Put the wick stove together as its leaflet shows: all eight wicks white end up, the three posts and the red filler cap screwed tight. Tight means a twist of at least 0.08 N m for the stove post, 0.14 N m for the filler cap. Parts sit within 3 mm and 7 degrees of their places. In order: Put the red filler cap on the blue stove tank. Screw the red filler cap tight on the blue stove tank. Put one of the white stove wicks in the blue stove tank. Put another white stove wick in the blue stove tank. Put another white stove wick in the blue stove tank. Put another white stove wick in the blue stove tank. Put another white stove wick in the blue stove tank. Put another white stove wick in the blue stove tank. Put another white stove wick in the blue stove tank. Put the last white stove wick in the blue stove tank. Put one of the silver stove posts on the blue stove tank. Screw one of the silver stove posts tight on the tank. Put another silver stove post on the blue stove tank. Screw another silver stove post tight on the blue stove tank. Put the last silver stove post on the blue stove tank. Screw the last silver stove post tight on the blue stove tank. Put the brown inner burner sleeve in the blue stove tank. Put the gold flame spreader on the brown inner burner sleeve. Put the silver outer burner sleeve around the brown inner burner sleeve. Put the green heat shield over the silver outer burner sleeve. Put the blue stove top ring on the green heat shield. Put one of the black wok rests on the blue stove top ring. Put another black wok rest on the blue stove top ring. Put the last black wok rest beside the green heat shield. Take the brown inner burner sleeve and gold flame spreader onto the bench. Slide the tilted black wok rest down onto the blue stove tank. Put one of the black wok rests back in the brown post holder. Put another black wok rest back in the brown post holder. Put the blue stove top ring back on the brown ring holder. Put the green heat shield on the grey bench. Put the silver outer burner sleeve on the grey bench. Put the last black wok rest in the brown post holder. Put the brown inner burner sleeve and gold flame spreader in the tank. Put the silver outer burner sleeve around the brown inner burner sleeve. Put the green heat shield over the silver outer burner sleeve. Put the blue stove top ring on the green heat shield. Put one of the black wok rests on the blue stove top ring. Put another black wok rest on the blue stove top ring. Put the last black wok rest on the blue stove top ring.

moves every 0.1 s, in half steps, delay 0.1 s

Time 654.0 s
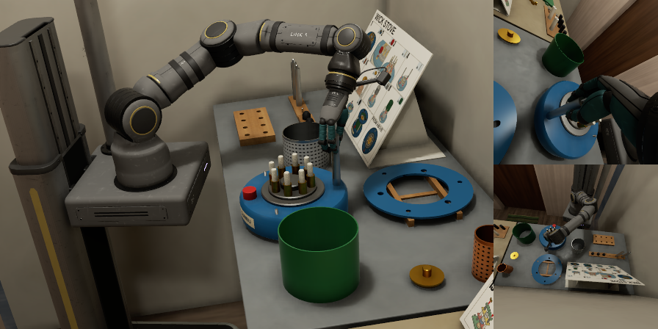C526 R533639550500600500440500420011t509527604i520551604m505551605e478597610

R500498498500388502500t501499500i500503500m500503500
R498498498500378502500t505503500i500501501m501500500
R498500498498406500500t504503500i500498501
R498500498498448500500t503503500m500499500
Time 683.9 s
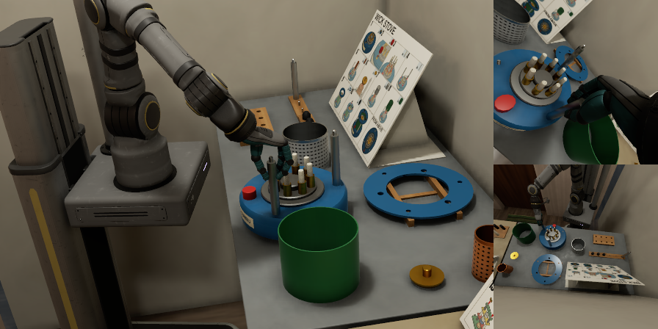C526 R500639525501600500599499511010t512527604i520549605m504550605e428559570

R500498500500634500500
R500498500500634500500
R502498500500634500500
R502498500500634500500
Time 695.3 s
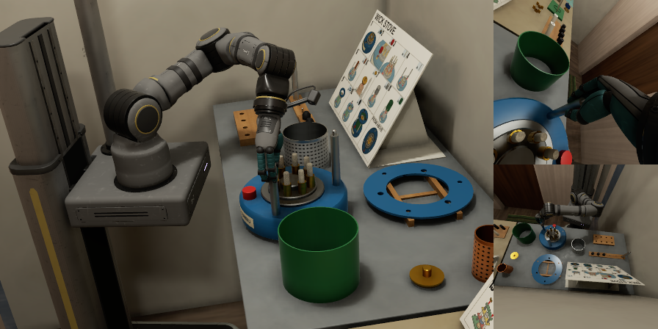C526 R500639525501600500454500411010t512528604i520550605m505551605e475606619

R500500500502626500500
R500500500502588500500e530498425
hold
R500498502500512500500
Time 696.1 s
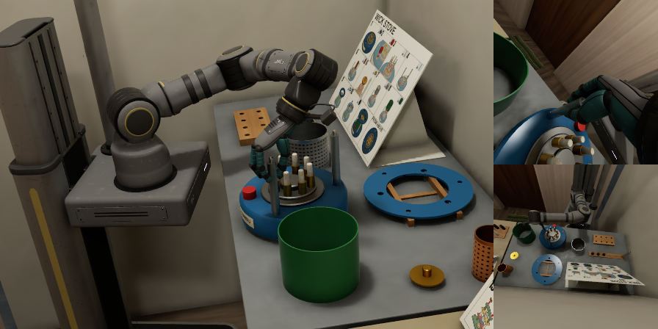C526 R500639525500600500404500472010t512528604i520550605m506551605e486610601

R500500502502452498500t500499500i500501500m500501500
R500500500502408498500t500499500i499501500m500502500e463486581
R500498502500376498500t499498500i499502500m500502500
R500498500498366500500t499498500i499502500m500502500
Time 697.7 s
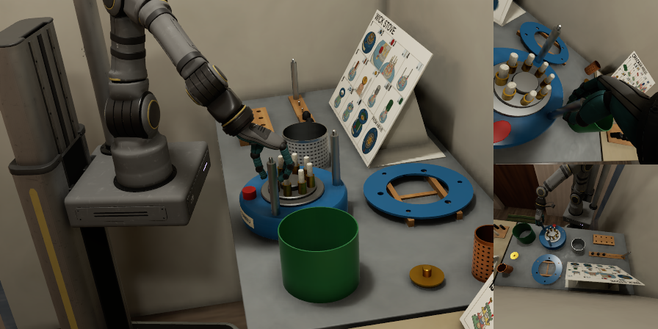C526 R500639526499600500598501482022t512522604i520557605m505558605e432559584

R500496498500366498500
R500500498500374500500t500503500i500497500m500498500
R499502496500412500500t500505500i500495500m500495500
R500502498500454502500i500495500
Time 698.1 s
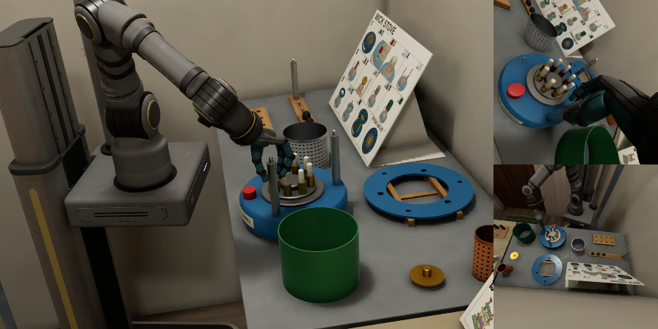C526 R500639526501600500580499560022t512522604i520557605m505557605e426564555

Rt500504500i500494500m500495500
R500498502500498500500t500499500i500494500m500495500
Ri500494500m500495500
R502500500t501505499i500498499m500499499
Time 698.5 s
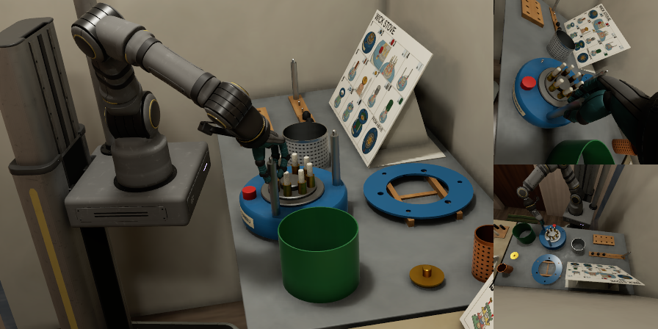C526 R500639525500600500566500575013t512525605i520551606m505552605e426568548

Rt502513497i499496498m500497498
R502500500500508500500t502520493i498493496m500494496
R502498500500546500500t502520492i498491496m500492496
R502498502500588500500t502520493i498490496e501454600
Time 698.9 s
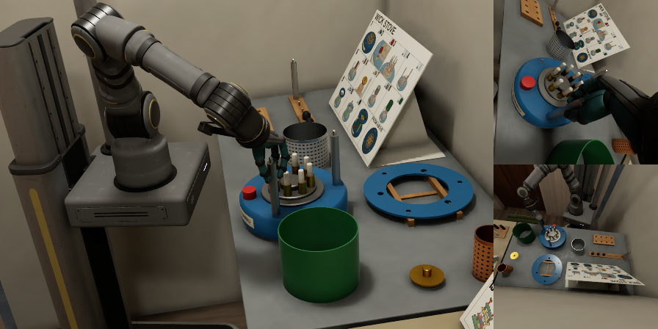C526 R500639525501600500567499574011t513527604i520550605m505551605e426567549

R502498502500622500500t502519493m499492497
R502498502500632500500
R502500500502636500500i498491497e563482685
R502500500502636500500
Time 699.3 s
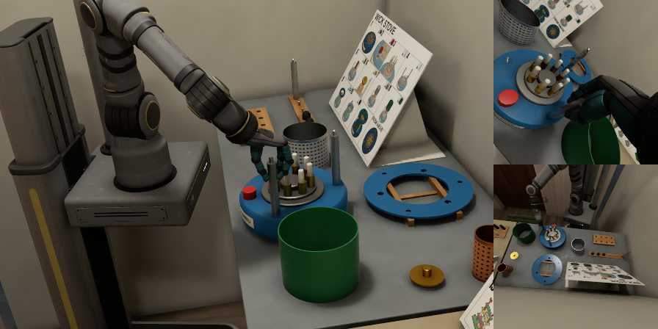C526 R500639525501600500598500521010t512527604i520549605m505550605e428559570

R502498500500634500500
R502498500500634500500
R502498500500634500500
R502498500500634500500
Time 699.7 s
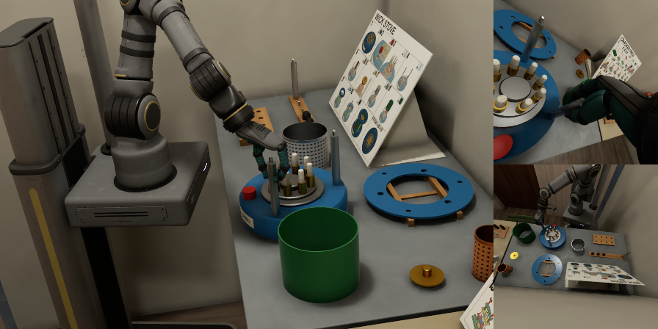C526 R500639525500600500582500443010t512527604i520549605m505550605e442564602

R502500500500634502500
R500500500500634502500
R500500500500636502500
R500500500500636502500
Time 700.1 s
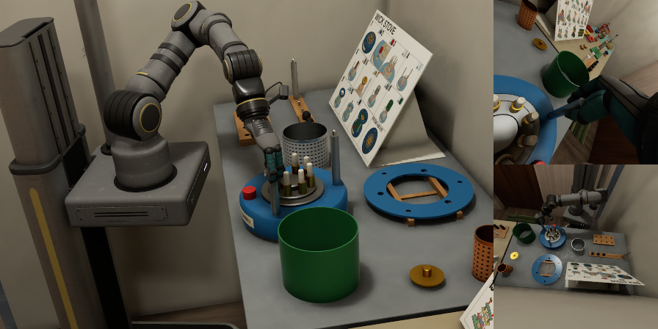C526 R500639525501600501515500401010t511527604i520549605m505551605e464591623

R500500500500636500500e584586439
R500500500500634500500
R500500500500634500500e566540401
R500500500502626500500
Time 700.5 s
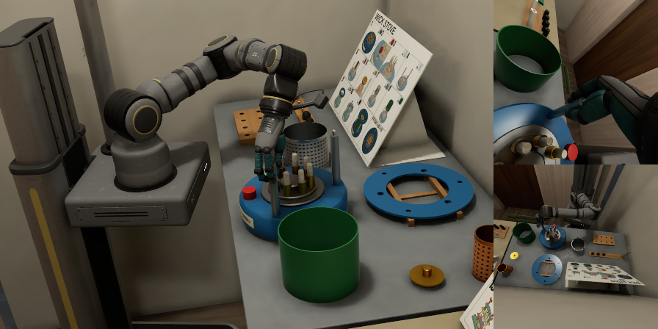C526 R500639525501600500437500422010t512528604i520550606m505551605e479609616

R498500500502590500500
Re513490461
hold
R500498502
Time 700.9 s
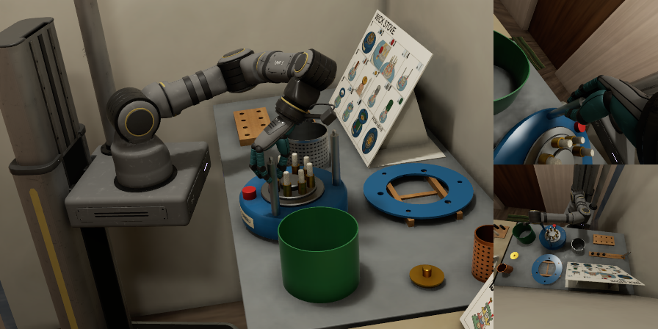C526 R500639525500600500404500471010t512528604i520550606m505551605e486611601

hold
hold
Rt502514496i499492497m500493497
R500498502500490500500t501505499i500497499m500498499e492484512
R500500502500452500500t500499500i500501500m500501500e474468546
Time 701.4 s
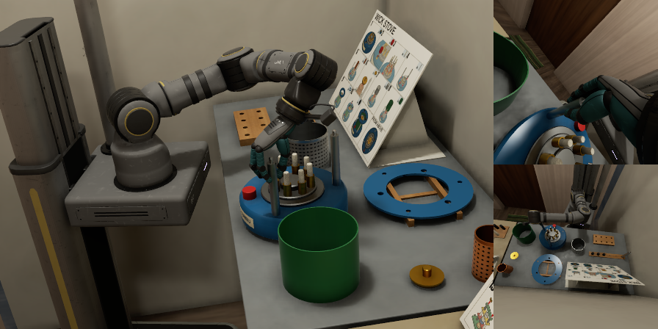C526 R500639525500600500404500471010t512527604i520550606m505551605e486610601

R500500502500408500500t500499500i499502500
R500500502500376498500t499498500i499502500m500502500
R500498500500366500500t499498500i499502500m500503500e425452596
R500498500500364500500t500496500i500505500m500505500
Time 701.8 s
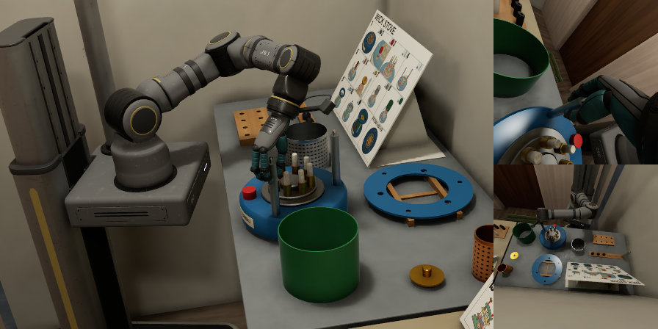C526 R500639526501600501432501427015t513526604i520553606m505553605e480604612

R500498498498364500500i500505499m500505500
R498500498498364498500i500503499m500503500
R498500498498364498500m500501500
R498500498496364499500
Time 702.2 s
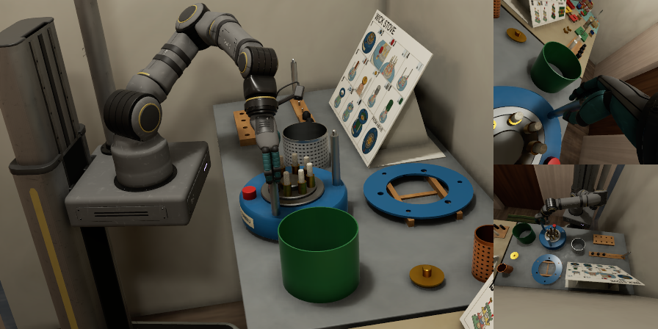C526 R500639526501600501507501400023t513522604i520558605m505558605e464589621

R500500498496366499500e355356372
R498502498498368500500
R498508498498368502500e407432347
R498510498500368502500e450464359
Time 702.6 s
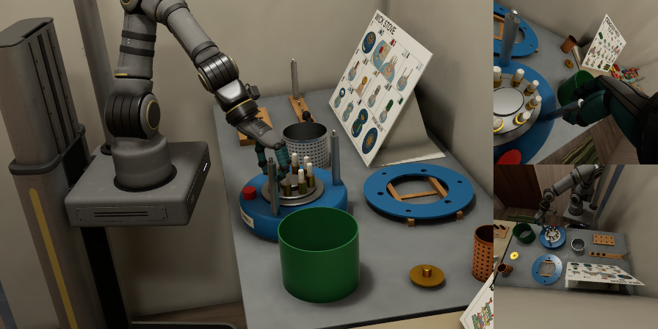C526 R500638526501600500578500437023t513522604i520558605m505558605e439563603

R502506498500366500500e471486361
R504498497500366498500
R502494498499366496500e450520330
R500494498500366498500
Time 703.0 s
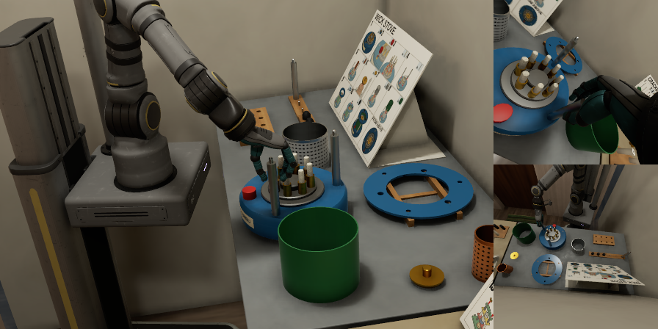C526 R500639526500600500599500513023t513522604i520558605m505558605e431559577

R500500498500374500500t500503500i500499500m501497500e485552350
R499502496500412500500t500505500i500496500m501495500
R500502498500454500500t500505500m500495500
Rt500499500i500496500m500495500
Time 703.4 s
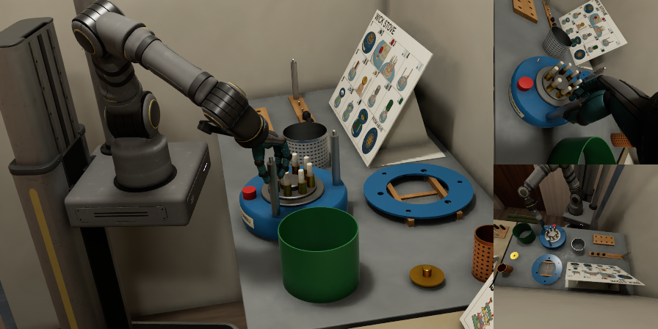C526 R500639525501600500568499573018t513525605i520556605m506554605e426566551

Rt500499500i500496500m500495500
Rt500499500m500495500
Ri500496501m500499500
Ri500496500
R500500500500508502500i500495500
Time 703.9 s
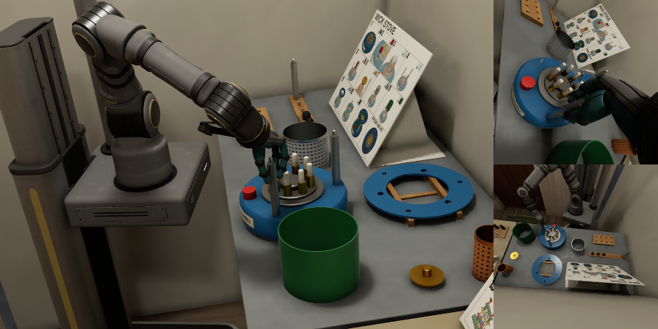C526 R500639526501600500566499575014t513523605i520551605m506550606e426567549

R502500500500546502500t500503499i500498499m500498499
R502498500500590500500t501510498i499495499m500494498e499458598
R500498500500622500500t502517495i498493497m499491496
R500500500500632500500t503520493i498490496m499490495
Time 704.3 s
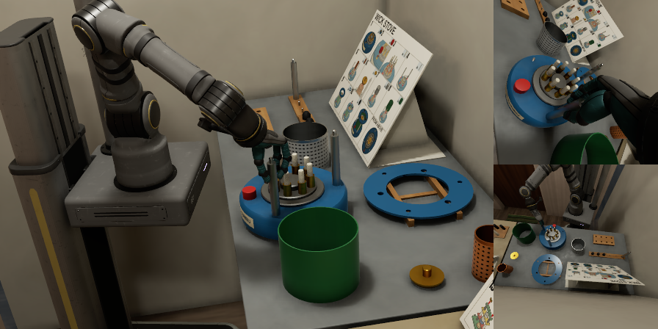C526 R500639526500600500582500558012t512524605i520549606m506550606e425564555

R500502500502634500500e560482682
R500500500500634500500t503520493i498490496m499490495
R500498500500634500500
R500498500500634500500
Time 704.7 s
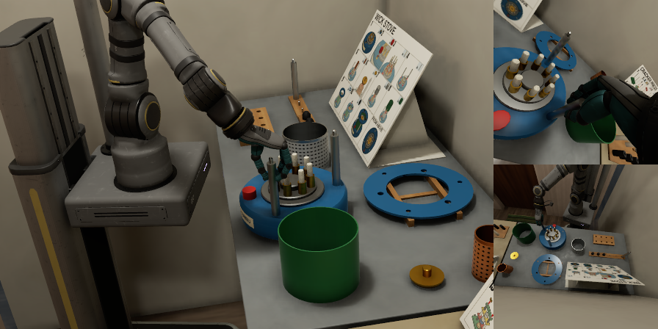C526 R500639525500600500598500480010t512526604i520548605m505550605e434559586

R500498500500634500500
R500498500500634500500
R500500500500634500500
R500500500500634500500
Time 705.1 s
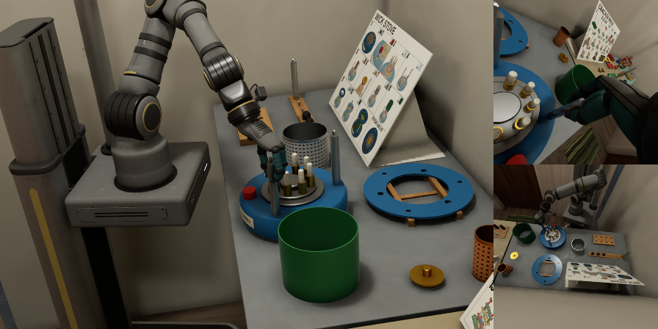C526 R500639525501600501553500415009t512527604i520549606m504550605e453575616

R500500500500636502500
R500500502500636502500
R500500502500636502500t503517494i498488496e585592443
R500500502500634500500
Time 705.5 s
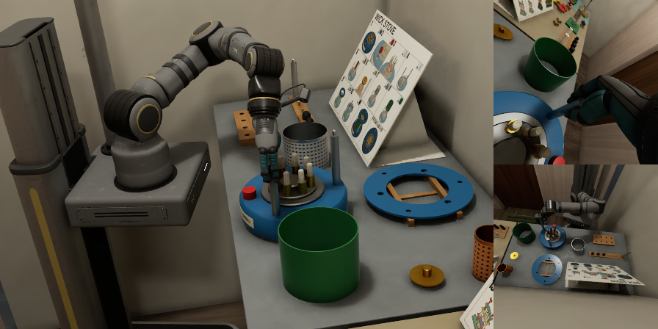C526 R500639525501600500474500404009t512527604i520549606m504550605e472602622

R500500500502634500500
R500500500502626500500t504514495i497490496m501490496
R498500502502590500500t505512496m501490496
Rt507511497i498492497
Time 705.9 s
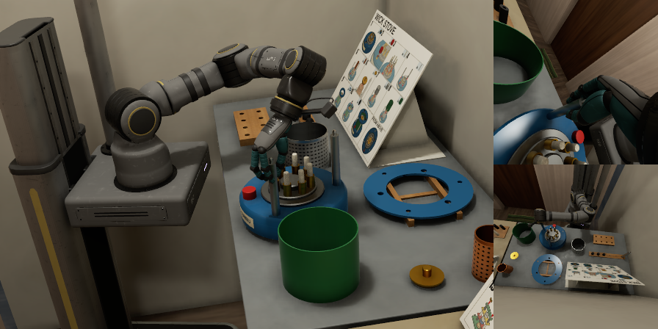C526 R500639525500600500412500453008t509528604i521548606m504550605e484611606

Rt509514496i498492497
Rt510516495i498491496m499488495
Rt510518494i497490496
Rt508514496i497492497m499491496
Rt503505499i499498499m500497499e496488503
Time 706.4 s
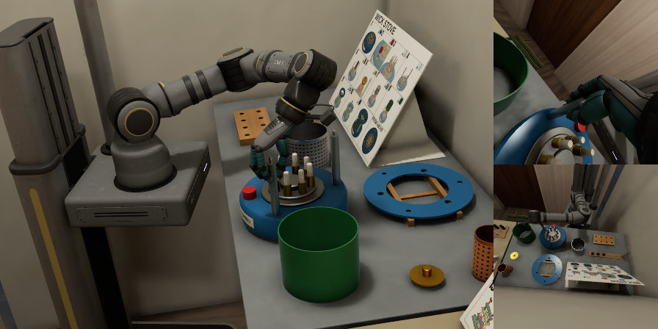C526 R500639525500600500404500471008t508527604i521547605m506550606e486611601

R500498502500490500500t500499500i500501500m500501500e492478510
R500498502500454500500t500498500i500501500m500501500e476468543
R502500502500412500500t500498500i500501500m500502500
R502500502500382498500t500498500i500501500m500502500
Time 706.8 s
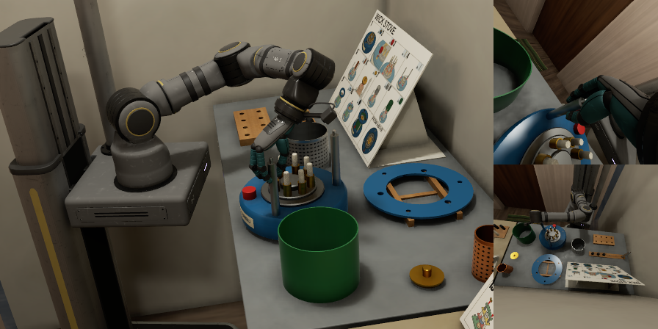C526 R500639525500600500409500458013t508525604i522550606m506552606e485608603

R500500502500380500500t505503500i498498499m500498499
R500500500500412500500t505505500
R500500500498452500500m500498499
Rt501500500m500498499
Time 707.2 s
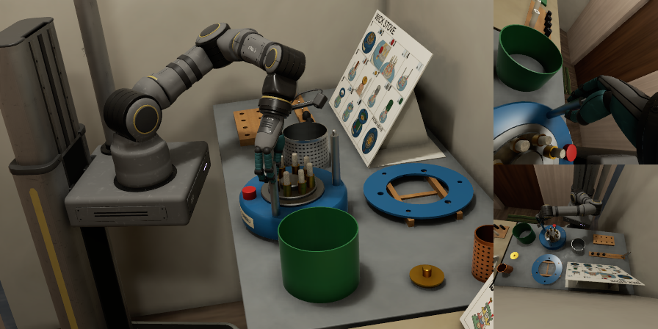C526 R500639526500600501451501413012t512527604i520552606m506552606e474600618

Rt501507498i499493498m499495498
Rt502514496i498490497m499492497
R502498500500506500500t502518494i498488496m499490496
R502498500502544500500e530526474
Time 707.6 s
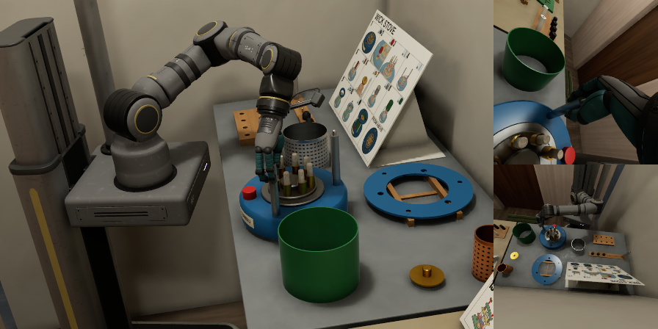C526 R500639525501600500454500411010t512528604i520551606m505551605e473599619

R502498500502586500500i498488496
R502500498502618500500t502517494
R500500498500622502500t504517494m500490496
R498498500500588502500
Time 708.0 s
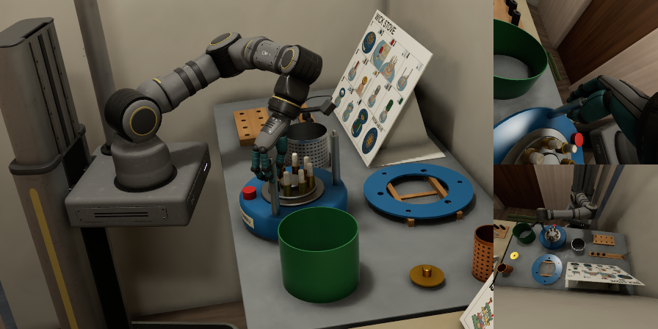C526 R500639525501600500416501445008t507529604i521549605m505551606e480605611

R498498502
Rt511516495m499489495
hold
hold
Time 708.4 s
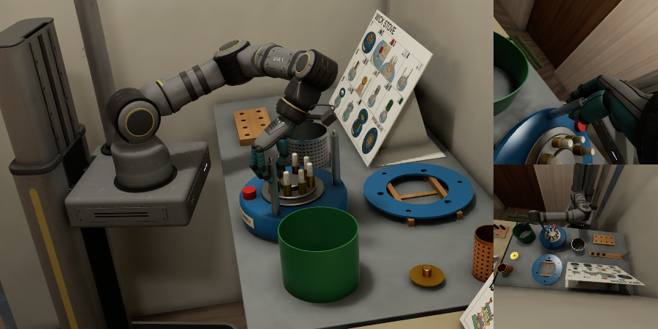C526 R500639525500600500404500471007t505530603i521548605m505551606e485606602

Rt506508498i498496499m500495498
R500496502t499500500i500499500m501500500
Rt500499500i500501500m500501500
Rt500498500i500501499m500502500
R500498500t500498500i499501499m500502500
Rt500497500i499501500m500503500
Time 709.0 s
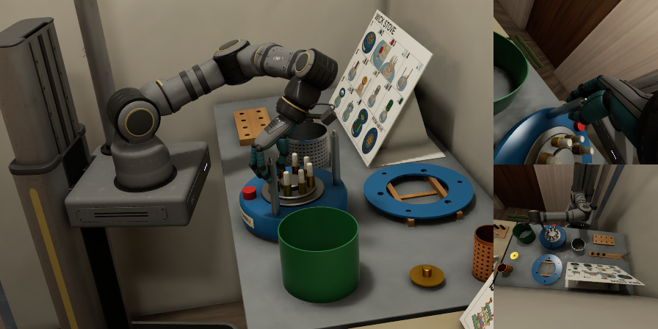C526 R500639525500600500404500471010t504529603i522551606m506553606e485606602

Rt503492500i500508499m500507499
Rt506493501i500509499m500505499
Rt506494501i498508499
Rt505497501i498503500
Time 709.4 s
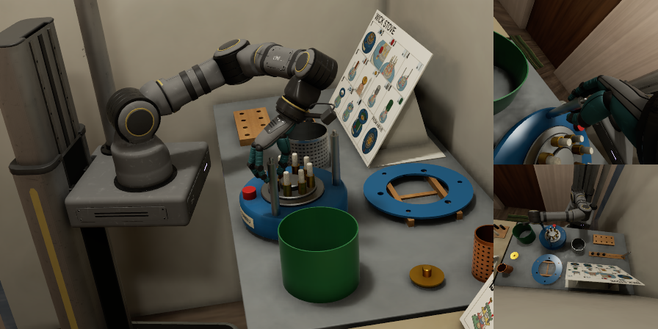C526 R500639526500600500404500471022t507522604i522557605m506558605e485606602

Ri499499500
R500498498
R500482498t501500500
R500462498e499490494
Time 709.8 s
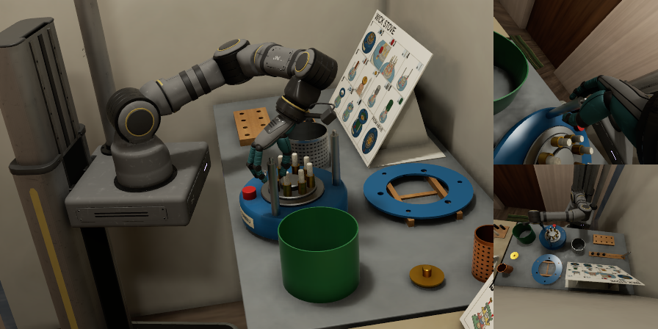C526 R500639526500600500404500471027t512519605i520559605m506559605e485606602

R500440498e496474489
R500426502t501498500i500501500m500501500e487456488
R505430513500492500500e482452500
R513442526500484500500
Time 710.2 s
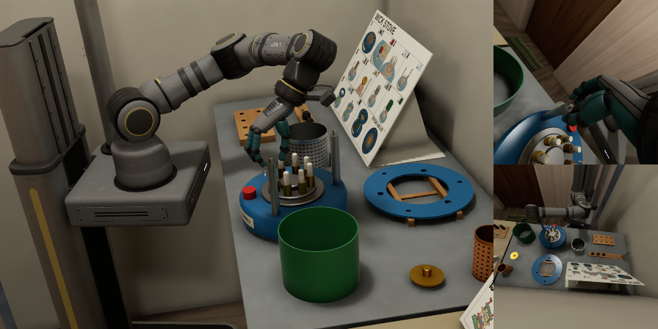C526 R500628526500600500404500471028t513519605i520559605m506560605e484602600

R523468546500470500500
R533486565500462500500
R543502583500450500500
R552506598500440500500
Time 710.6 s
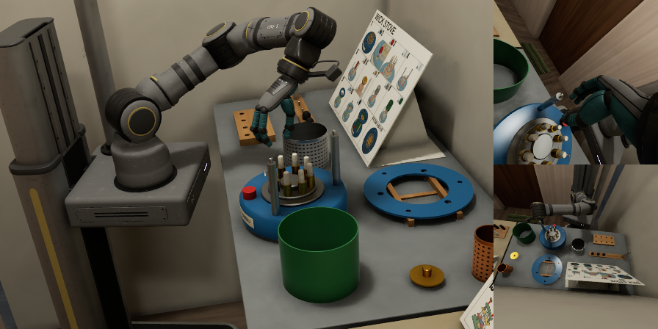C526 R505623534500600500411500454030t513518605i520560605m506560605e479597606

R559508613500430500500e442504591
R561508625500424500500e434506588
R560508631500420500500e428504581
R558510631502418500500e424500570
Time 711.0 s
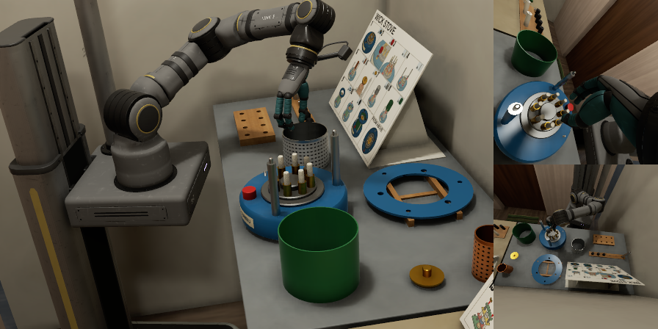C526 R515624555500600499439500421030t513518605i520560605m506560605e470597621

R556510632502416500500e424498560
R552510630502418500500
R546508632500418500500
R544508630500418500500
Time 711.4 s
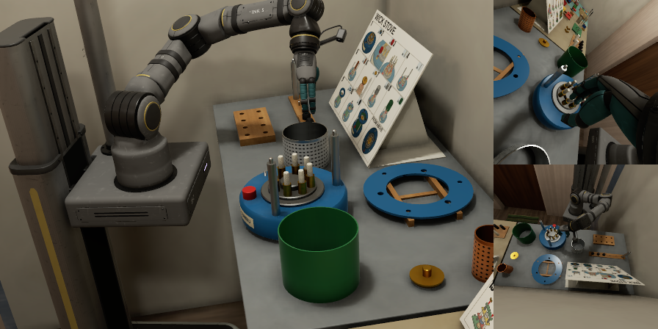C526 R525626578500600500485500401030t513518605i520560605m506560605e457598633

R540510629500416500500
R535510626502416500500
R529508625502416500500e438486514
R527508625502418500500
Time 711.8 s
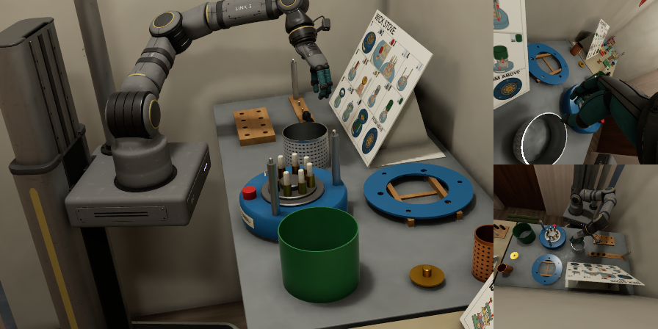C526 R531628602500600500536500407030t513518605i520560605m506560605e445595637

R522508624500418498500
R518510623502418498500
R512510622502416500500
R509510620502416500500
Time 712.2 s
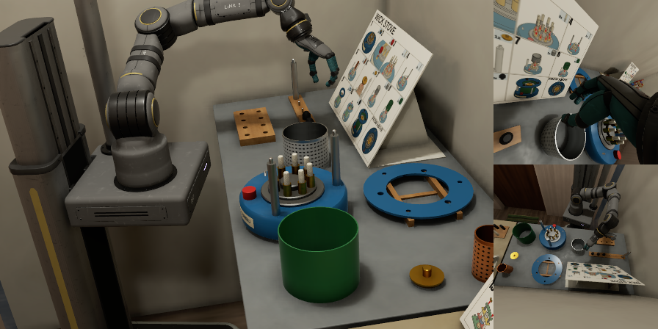C526 R535629624500600499577499436030t513518605i520560605m506560605e436592638

R505508619500416500500e480470483
R501508618500418500500
R497508619502418500500
R495510617502418500500
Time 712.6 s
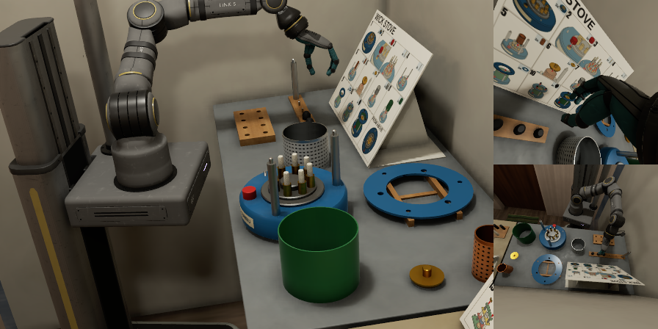C526 R535631646500600499598500482030t513518605i520560605m506560605e432587636

R493508607502422500500
R491508600502428500500
R490506585502438500500
R492504573502446500500e528494488
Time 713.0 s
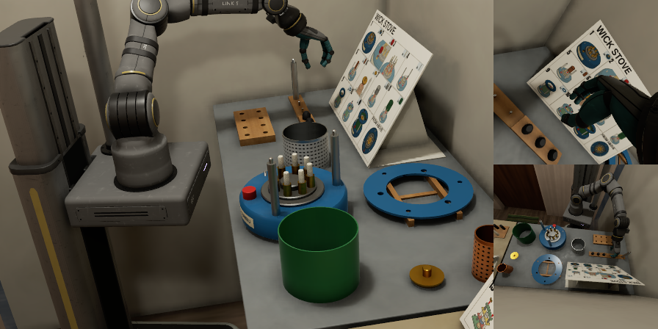C526 R534633666501600499596500528030t513518605i520560605m506560605e434581631

R495504558502456502500
R497502545502466502500
R497502527502480502500
R498500511500490500500
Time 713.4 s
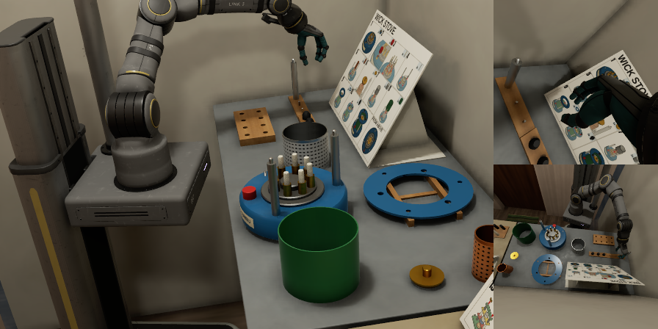C526 R532634676500600500585500552030t513518605i520560605m506560605e439581629

hold
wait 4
R501498496
hold
hold
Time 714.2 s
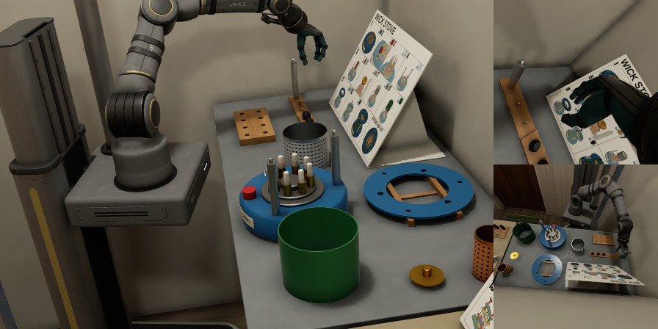C526 R532634677501600500584500554030t513518605i520560605m506560605e440581629

hold
hold
B498504500
B492514500
B484528500
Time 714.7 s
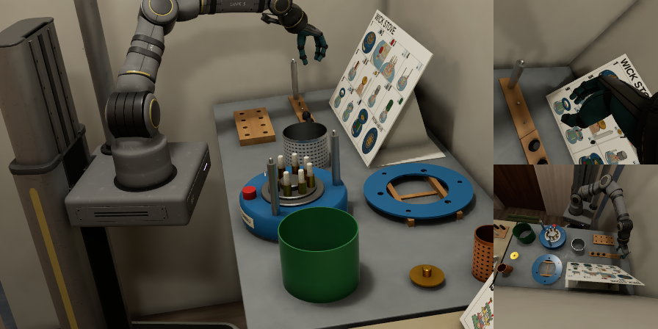C526 R532634677500600500584500554030t513518605i520560605m506560605e440581629

B477541499
B473548499
B473548500
B476541500
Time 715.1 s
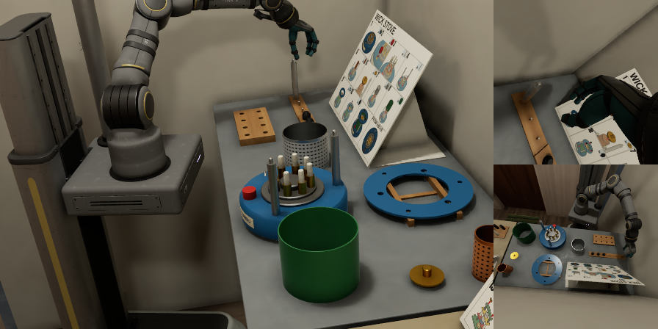C526 R526634692500600500584500554030t513518605i520560605m506560605e434581644

B483529500
B491515500
hold
hold
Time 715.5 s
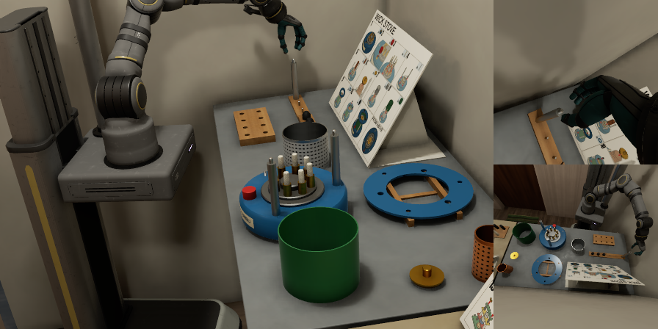C526 R520634706501600499584500554030t513518605i520560605m506560605e428580658

hold
hold
hold
hold
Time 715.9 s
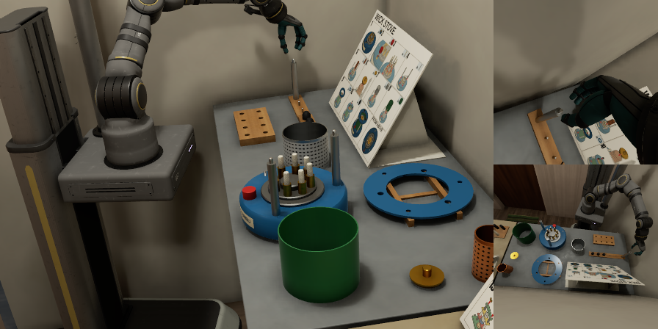C526 R520634706501600500584500554030t513518605i520560605m506560605e428581658

R502506498
R502512498
R502514498
R500508498
R500504498
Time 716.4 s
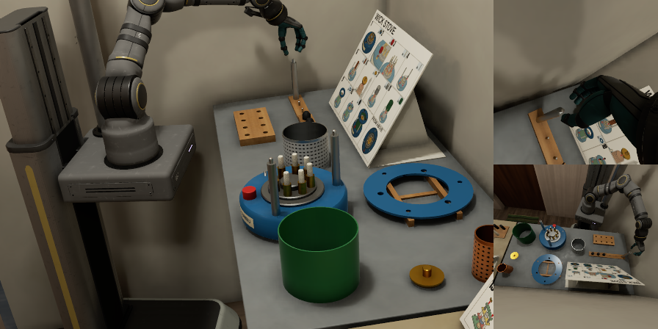C526 R520636706500600500584500554030t513518605i520560605m506560605e428581658

hold
hold
hold
R502512498500500502500
R502526498
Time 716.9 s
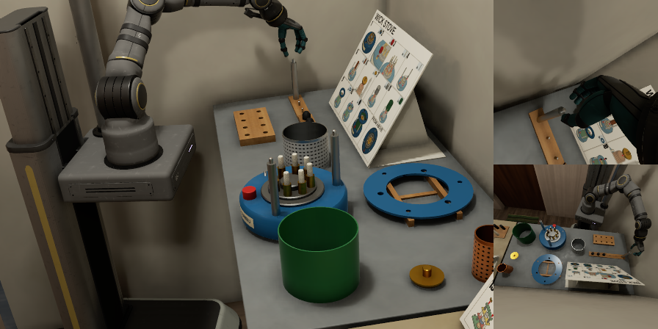C526 R520636706501600500584500554030t513518605i520560605m506560605e428581658

R500544498
R500552500
R500556500
R500552500502500500500t500503500i500499500m500497500
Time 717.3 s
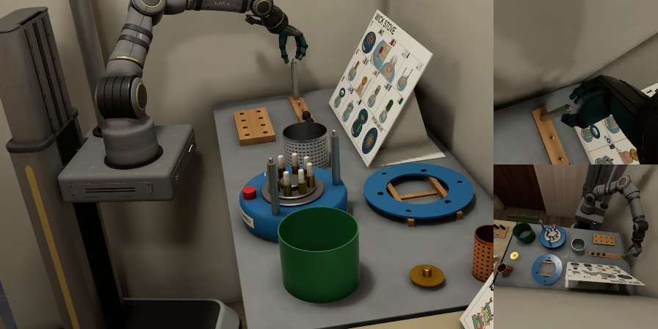C526 R520643706500600500584500554030t513518605i520560605m506560605e429582659

R500542498t500506500i500496500m500495500
R500530498
R500516498t500505500m500495500
Rt500504500i500497500m500495500
